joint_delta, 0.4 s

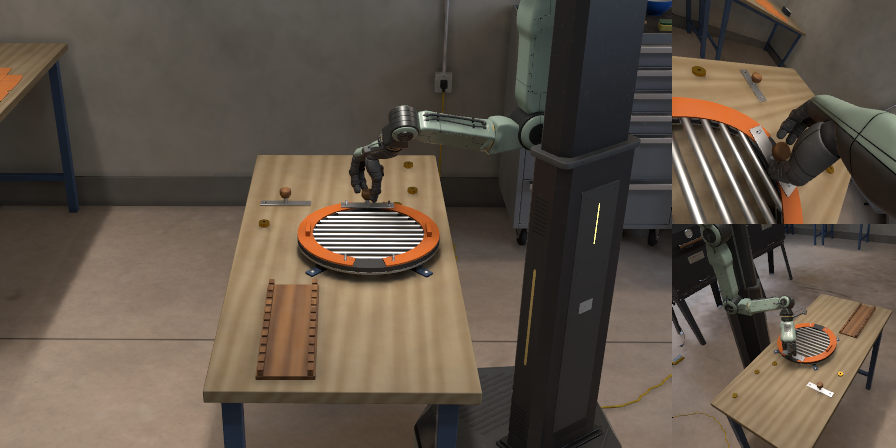R joints -71 -8 112 -37 -92 70, 318 314 89, 3 1 -100, 100 -9 3, 43, tips 20 25 149, 31 87 150, 8 88 150, -13 48 79. Torso joints 803. Base. Camera -1507 1653 1140, 74 -50 -45, -56 -83 0

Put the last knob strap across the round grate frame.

R548545534524483382500t500500500i500500500m500500500r500500500 B500500500
